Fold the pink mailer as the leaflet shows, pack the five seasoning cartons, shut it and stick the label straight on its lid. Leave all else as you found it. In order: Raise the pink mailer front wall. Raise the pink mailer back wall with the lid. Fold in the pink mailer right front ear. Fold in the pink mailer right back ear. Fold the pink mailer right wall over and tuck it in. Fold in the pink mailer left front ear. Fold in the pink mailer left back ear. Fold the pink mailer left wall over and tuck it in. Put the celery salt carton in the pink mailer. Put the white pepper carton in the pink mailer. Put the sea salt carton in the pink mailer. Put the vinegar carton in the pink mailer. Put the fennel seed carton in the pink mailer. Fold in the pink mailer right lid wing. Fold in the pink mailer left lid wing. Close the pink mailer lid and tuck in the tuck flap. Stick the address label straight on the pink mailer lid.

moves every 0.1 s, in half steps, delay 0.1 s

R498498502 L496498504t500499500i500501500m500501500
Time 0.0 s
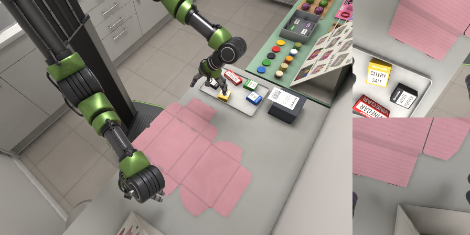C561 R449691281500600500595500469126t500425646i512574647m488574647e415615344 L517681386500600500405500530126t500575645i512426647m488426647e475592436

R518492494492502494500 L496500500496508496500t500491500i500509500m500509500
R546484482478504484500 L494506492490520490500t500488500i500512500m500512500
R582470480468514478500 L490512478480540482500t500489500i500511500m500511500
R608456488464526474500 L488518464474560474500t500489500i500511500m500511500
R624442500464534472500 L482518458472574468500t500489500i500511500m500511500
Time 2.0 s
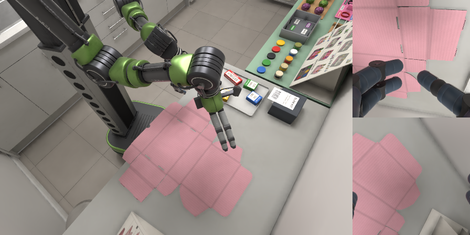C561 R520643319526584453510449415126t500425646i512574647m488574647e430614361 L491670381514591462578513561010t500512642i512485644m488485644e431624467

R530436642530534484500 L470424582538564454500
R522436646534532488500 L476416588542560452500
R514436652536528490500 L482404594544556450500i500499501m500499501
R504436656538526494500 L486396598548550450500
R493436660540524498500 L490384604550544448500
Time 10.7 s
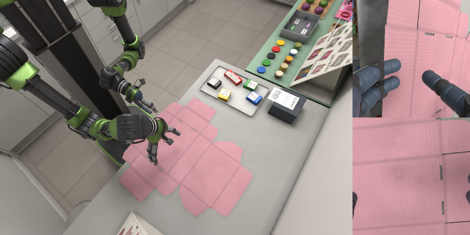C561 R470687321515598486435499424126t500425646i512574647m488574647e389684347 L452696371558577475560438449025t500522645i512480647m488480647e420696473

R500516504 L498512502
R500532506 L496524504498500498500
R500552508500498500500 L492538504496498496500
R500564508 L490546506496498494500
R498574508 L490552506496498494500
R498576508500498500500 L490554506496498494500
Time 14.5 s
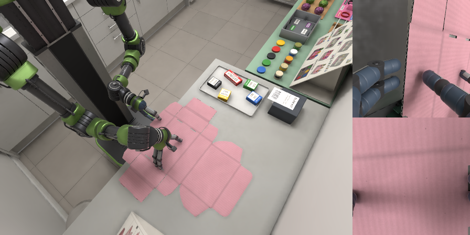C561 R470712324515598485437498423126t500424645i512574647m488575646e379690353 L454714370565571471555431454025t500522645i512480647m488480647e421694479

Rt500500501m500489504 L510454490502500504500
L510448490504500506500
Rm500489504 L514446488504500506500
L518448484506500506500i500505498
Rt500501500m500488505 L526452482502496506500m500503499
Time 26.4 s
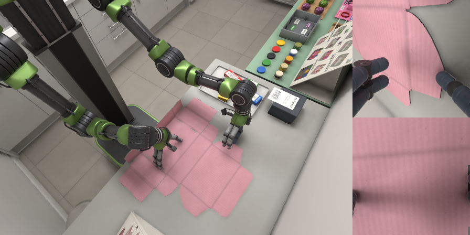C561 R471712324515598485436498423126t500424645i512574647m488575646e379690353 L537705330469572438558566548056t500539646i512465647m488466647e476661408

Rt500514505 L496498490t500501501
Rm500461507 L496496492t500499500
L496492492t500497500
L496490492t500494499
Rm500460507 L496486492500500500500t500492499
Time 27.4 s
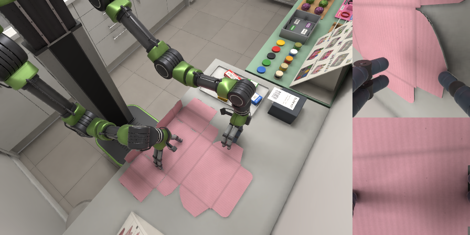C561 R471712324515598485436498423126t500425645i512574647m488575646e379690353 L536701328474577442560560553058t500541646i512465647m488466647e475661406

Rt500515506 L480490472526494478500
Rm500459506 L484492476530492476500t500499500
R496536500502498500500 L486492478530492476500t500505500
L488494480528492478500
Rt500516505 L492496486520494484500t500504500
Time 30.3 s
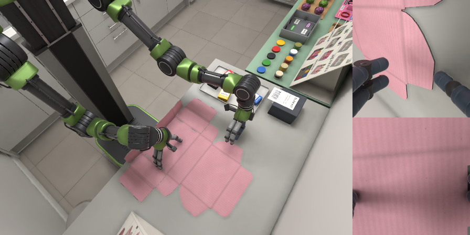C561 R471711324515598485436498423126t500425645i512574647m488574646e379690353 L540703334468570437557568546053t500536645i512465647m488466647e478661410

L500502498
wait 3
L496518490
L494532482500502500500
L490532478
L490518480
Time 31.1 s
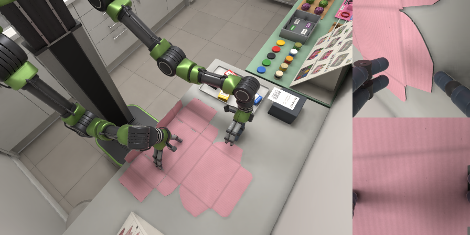C561 R471711324515598485436498423126t500425645i512574647m488574646e379690353 L540706333468570437557568546053t500536645i512465647m488466647e478661410

L486512482t500503501
L484510482
Rm500457508 L486510484t500506502
L486510484t500506502
Lt500506502
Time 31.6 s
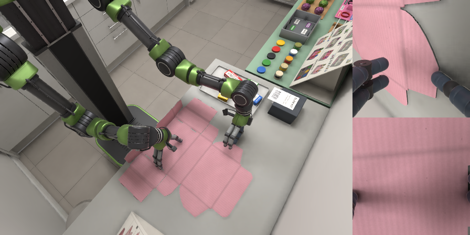C561 R471711324515598485436498423126t500426646i512574647m488574647e379690353 L539706330469571437558567547050t500533645i512465647m488466647e477661408

R496538500m500457507
Lt500505501
Rt500515505 L490516488t500505501
Rm500457506
R496538500
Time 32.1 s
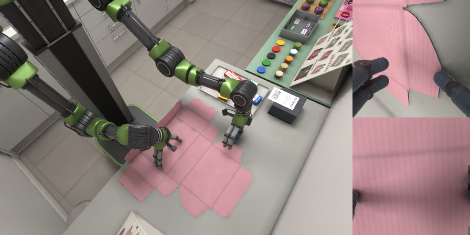C561 R471711324516598484436498423126t500426646i512574647m488574647e379690353 L538706330469572437558566547053t500536645i512465647m488466647e477661408

L490516488
Rt500515505 L490512488
Rm500458506 L490510488
L490508488t500502502
Rm500459506 L492506488
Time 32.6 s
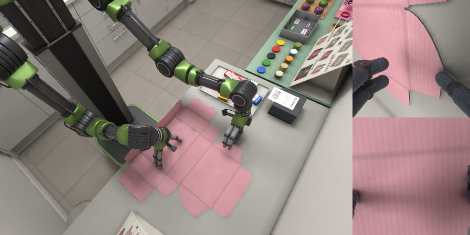C561 R471711324515598484436498423126t500425646i512574647m488574647e379690353 L538706330469572438558566547055t500538645i512465647m488466647e477661407

L492504488t500500501
L492504488t500499501
Rm500460506 L492504490t500497501
L494502490t500496500
L494502490t500494500
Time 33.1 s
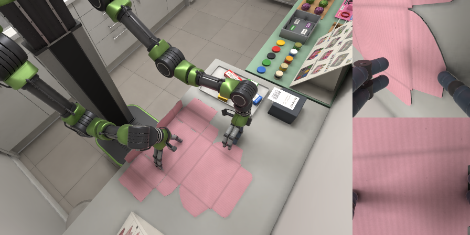C561 R471711324515598484436498423126t500425646i512574647m488574647e379690353 L537705329469572438558566547058t500541647i512465647m488466647e477661407

Rt500514505 L494500492t500493499
L494498492t500492499
Rm500461506 L494496492t500490499
Rm500461506 L494496492t500489499
L494494492t500488499
L492494492t500487498
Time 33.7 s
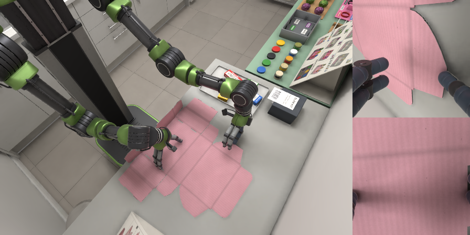C561 R471711324515598484436498423126t500425646i512574647m488574647e379690353 L537704329468571438558567547058t500541646i512465647m488466647e477661407

L492494490t500487498
Rt500514504 L492496490t500486498
L490496488500500502500t500486498
L488494488
L488494488502500500500t500486499
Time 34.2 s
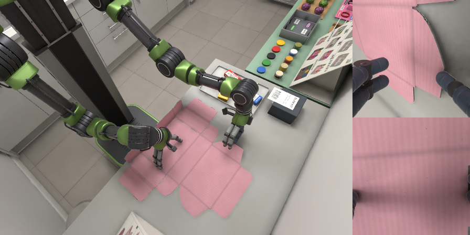C561 R471711324515598485436498423126t500425646i512574647m488574646e379690353 L538702329469572438558566547055t500538645i512465647m488466647e477660407

L486496486506500498500
Rt500513505 L484498484508498494500
L482498482510498494500
L482498482510498492500t500487498
L482498482512496492500
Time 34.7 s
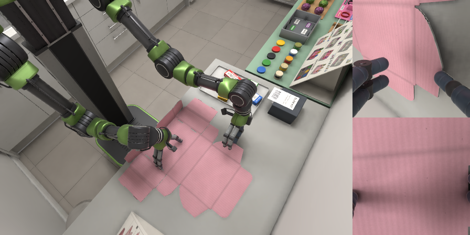C561 R471711324515598485436498423126t500425646i512574647m488574646e379690353 L537701328473576441560561552054t500536646i512465647m488466647e475660405

Rm500460506 L482500480512496492500
L482500480512496492500
Rt500513504 L482502480512498492500
L480502480514498492500
L480504478514498492500t500488499
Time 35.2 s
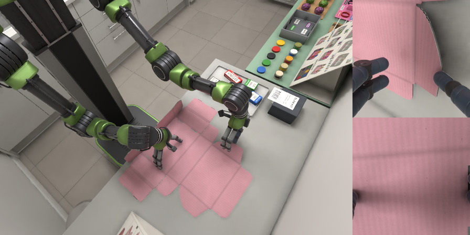C561 R471711324515598484436498423126t500425646i512574647m488574646e379690353 L536699326482584449563550559053t500535645i512465647m488466647e473660402

Rt500512505 L480504478514496492500
L480504478512496492500
Rm500460507 L482506480512496492500
L482508480512498492500
L482508480512498492500
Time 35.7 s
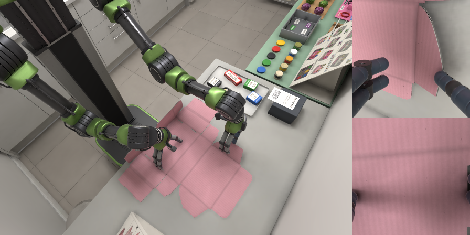C561 R471711324515598484436498423126t500425646i512574647m488574646e379690353 L534698324491590458565537566053t500536646i512465647m488466647e470658397

L484508482508498494500
Rt500512504 L486510484504498498500
L488510488502498502500
L488510488500500502500t500486498
hold
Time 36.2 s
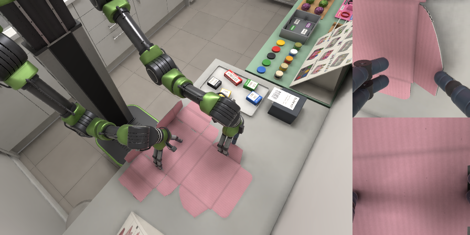C561 R471711324515598484436498423126t500425646i512574647m488574646e379690353 L534698323498594465566528570054t500536646i512465647m488466647e468657394

Rt500512503
L490512490
hold
Rt500512504
hold
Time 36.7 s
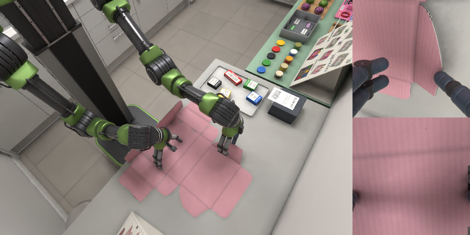C561 R471711324515598484436497423126t500425645i512574647m488574646e379690353 L533698323499594466566527570053t500536645i512465647m488466647e468657394

L492512494496500506500
Rt500512505 L506508508488504514500
L520506526478506522500
L528514538470508528500
Rm500460507 L530524540468508528500
Rm500461507 L528534538468508528500t500505501
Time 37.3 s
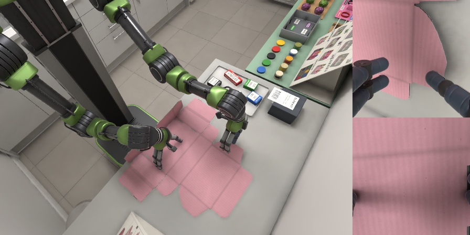C561 R470711323515598484436497423126t500424645i512574647m488573647e379690353 L536699327487588455565542564041t500524644i512465647m488466647e471658398

L522540530468508526500t500511502
L512540516472508524500t500511502
L502532502478506518500
Rt500513505m500462507 L492518490486504512500t500503500
L486506484
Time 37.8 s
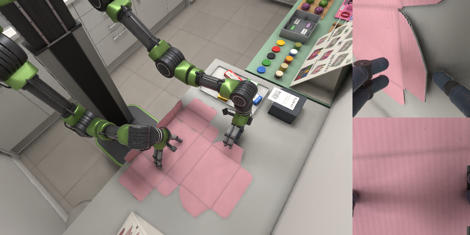C561 R471711324515598484436497423126t500425645i512574647m488573647e379690353 L539706330470573439559565549051t500534646i512465647m488466647e477661408

Rt500513505 L486492484496500504500
L490482486494502506500t500502500
L496478492492502506500t500502500
Rm500462507 L498482494492502506500
L496484492
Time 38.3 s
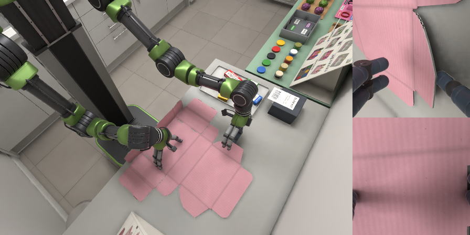C561 R471711324515598484436498423126t500425646i512574647m488574647e379690353 L537703328467570437557568545054t500537646i512465647m488466647e477660407

L494482490
Rm500462507 L494492488498500502500t500499500
L498508486t500498500
Rt500513504 L502522478
L504526472
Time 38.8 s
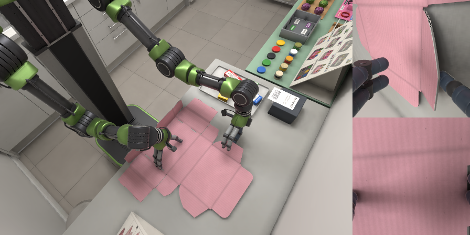C561 R471711324515598484436498423126t500425646i512574647m488574647e379690353 L536702326465568435556570544055t500537646i512465647m488466647e477660407

L504522472t500497499
L502518476
Rm500463507 L502510484
hold
hold
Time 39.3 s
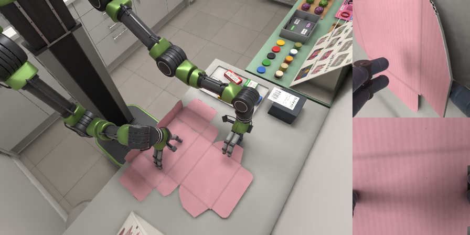C561 R471711324515598484436498423126t500425645i512574647m488574647e379690353 L536706322465568435556571544052t500535645i512465647m488466647e479655404

hold
L490498498498500502500t500504501i500496500m500496500
L478494500496502504500t500510501i500492500m500492500
L464490502494502506500t500510501m500492500
L454490506492504508500t500509500
L448492508488504510500t500507500
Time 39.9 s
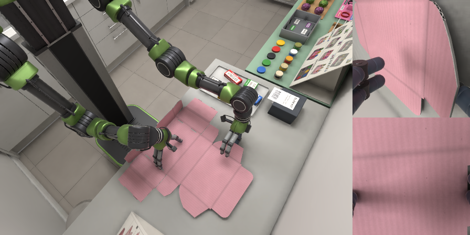C561 R471711324515598484436498423126t500425645i512574647m488574647e379690353 L534704321464566434555572542064t500541646i512459647m488460647e477658405

Rm500463506 L446492512484504508500
L446492512470498492500
Rt500512505 L446490512452494474500t500500499
L448480514438490458500
L452468514432492450500t500496500
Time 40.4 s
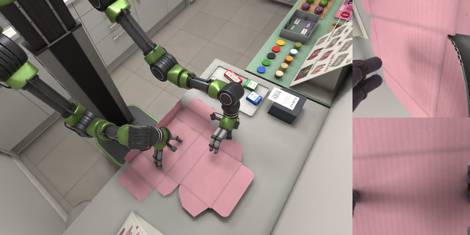C561 R471711324515598484436498423126t500425646i512574647m488574647e379690353 L522702324468553421560576526075t500550645i512458647m488458647e461679418

L452458522432496446500t500494500
L448454532432502444500t500492501
L440466544438508442500t500490501
L434482552446514440500t500490501
Rt500513504 L436502552458514444500t500490500
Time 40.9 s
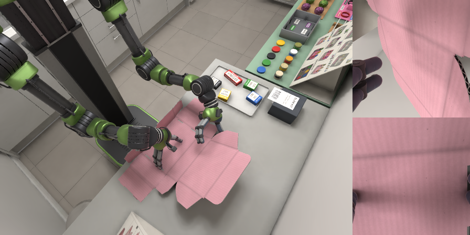C561 R471711324515598484436498423126t500425646i512574647m488574647e379690353 L512694329482523404584554497074t500548645i512458647m488458647e442692434

L446516550468514450500
Rm500464507 L466526540492526454500t500493500
L484530532518540454500t500494500
L496532524540550452500
L500534522550554452500
